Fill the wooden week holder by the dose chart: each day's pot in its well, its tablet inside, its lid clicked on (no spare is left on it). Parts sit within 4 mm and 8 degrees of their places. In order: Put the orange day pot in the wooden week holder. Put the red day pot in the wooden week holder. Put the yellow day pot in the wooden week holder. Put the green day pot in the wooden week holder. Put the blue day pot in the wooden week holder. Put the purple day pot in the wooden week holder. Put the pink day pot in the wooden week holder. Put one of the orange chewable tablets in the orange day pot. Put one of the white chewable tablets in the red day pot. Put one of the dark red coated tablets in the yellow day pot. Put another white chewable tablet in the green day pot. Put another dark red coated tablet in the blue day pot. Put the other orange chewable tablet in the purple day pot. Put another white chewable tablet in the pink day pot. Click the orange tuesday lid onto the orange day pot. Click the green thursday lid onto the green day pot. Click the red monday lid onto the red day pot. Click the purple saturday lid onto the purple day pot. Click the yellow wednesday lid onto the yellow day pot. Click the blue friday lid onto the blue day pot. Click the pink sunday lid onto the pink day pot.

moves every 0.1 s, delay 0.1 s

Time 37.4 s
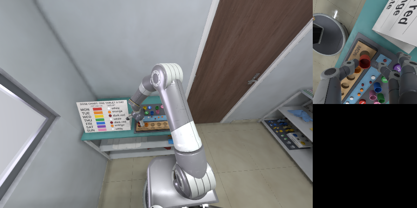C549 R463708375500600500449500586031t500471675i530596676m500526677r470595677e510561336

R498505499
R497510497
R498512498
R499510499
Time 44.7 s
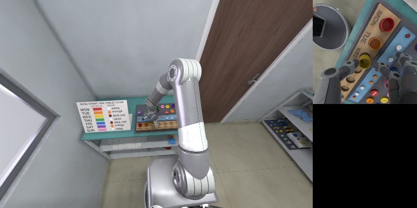C549 R492711376500600500449500586031t500471675i530595676m500526678r470596676e526557337

R500509500500499500500
R500508501
R500506500
R500504499t500504499m500494498r500499500
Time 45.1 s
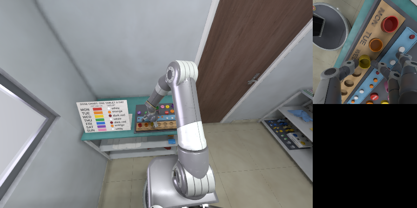C549 R492715376500600500449500586031t500471675i530595676m500526678r470596676e525560339

R500503499t500501500m500498500
R500502500t500499500m500501500r500501500
Rt500498500m500502500r500501500
Rt500496500m500503500
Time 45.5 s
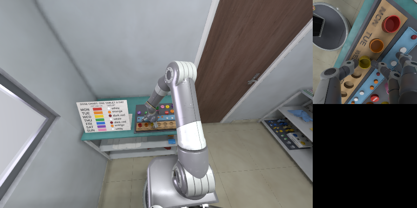C549 R492717375500600500449500586034t500470676i530595676m500527678r470596676e524561340

Rt500496500m500504500
Ri500504498m500504500r500503498
Rt500498500i500515492m500504500r500516491
R500498500t500498500i500517491r500520489
R500494500i500520487r500519488
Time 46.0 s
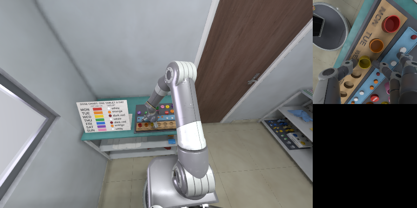C549 R492717375500600500449500586042t500466676i530599674m500531678r470600674e524561340

R501490501i500516489r500514490
R502487504i500512491r500506495
R503489512500498500500
R504494523500496500500i500503498r500505496
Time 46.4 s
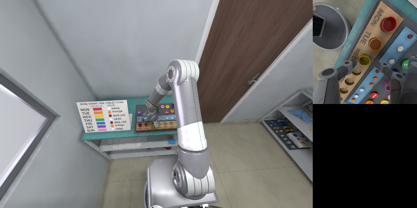C549 R492713376500600500449500586044t500465676i530622660m500533678r470619662e525558338

R506499532500495500500r500504496
R509500542500494500500
R510500548500492500500
R510500551500492500500i500501499
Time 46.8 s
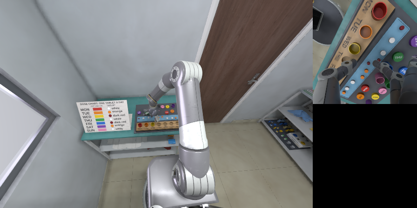C549 R495711390500600500442500582045t500465676i530624658m500533678r470623658e531563342

R510500550500492500500r500501499
R510500550500492500500
R510501548501492500500i500502498
R509504543501493500500
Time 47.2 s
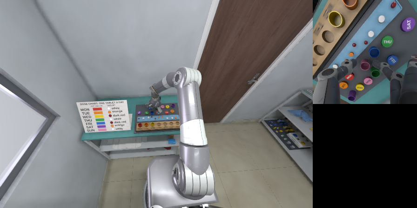C549 R500711413500600499432501573045t500465676i530623658m500533678r470624657e535575350

R507505534501495500500
R504504522501497500500
R502502511501498500500
R501501504
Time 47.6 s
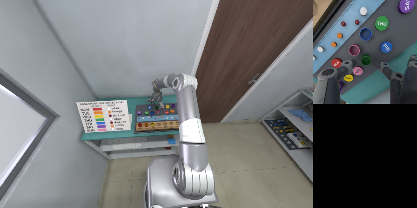C549 R503713427500600499426501568045t500465676i530623659m500533678r470625657e536586355

hold
hold
hold
hold
R500507501
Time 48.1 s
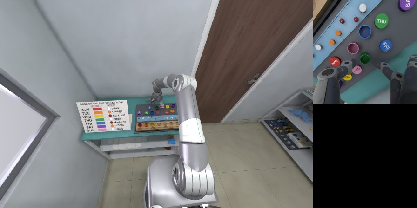C549 R503713429500600500426500567045t500465676i530623659m500533678r470625657e536587355

R500513501t500504500i500502498m500496500e502511504
R499514500t500505500m500495500
R500511500
R500507500t500505500m500495500
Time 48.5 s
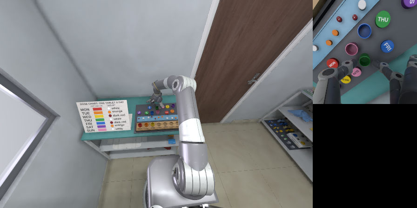C549 R503717429500600500426500567040t500467676i530622659m500530678r470625657e536590356

R500503500t500505500m500496500
Rt500502499i500502498m500496499r500499501
Rt500504499i500498501m500492498r500494505
Ri500493505m500491497r500493506
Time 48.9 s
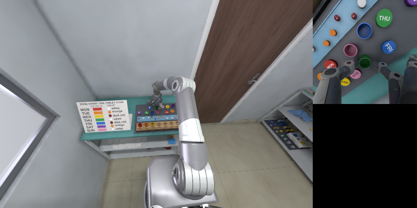C549 R503719429500600500426500567033t500471676i530622660m500527678r470625657e536591357

Rt500506499i500492506r500492506
R500499500i500494504m500492498r500492506
R500495500i500498501r500492506
R500489499i500501500r500492505
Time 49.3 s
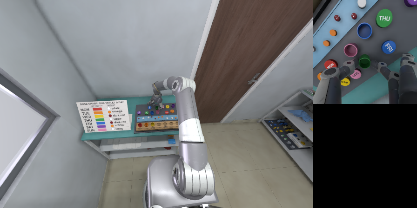C549 R503719429500600500426500567031t500471676i530608670m500526677r470616664e536591357

R500481497i500503498r500492505
R501476493i500503498r500492505
R502480483i500500499r500492505
R503487472500500500500i500498501r500492505
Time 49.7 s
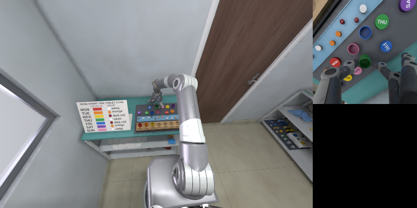C549 R503712427500600500426500567031t500472676i530608670m500526678r470606670e537585354

R504493462i500497502r500491504
R504497456i500494503
R505500452i500496502r500496502
R505500452
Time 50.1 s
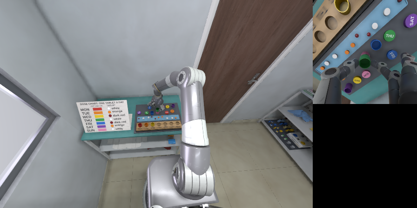C549 R505708412500600501426499567031t500472676i530605672m500526678r470596675e539571348

R505500452i500496502
R504500452e504479484
R504500457e503483486
R504500463e499485488
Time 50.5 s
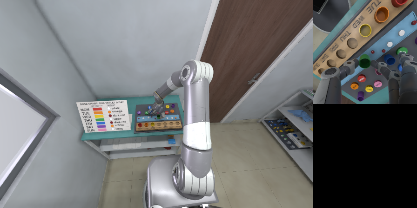C549 R507708390500600501426499567031t500472676i530599675m500526678r470595676e540560340

R503500474i500498501e498490492
R501500485e499495495
R501500494e500498498
hold
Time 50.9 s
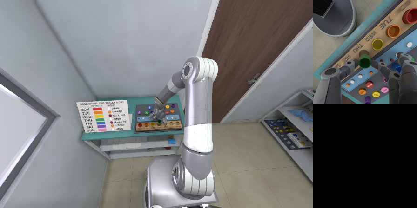C549 R508708378500600501426500567031t500472676i530597676m500526678r470595676e539555336

R500500500
hold
hold
R499505499
R498510497
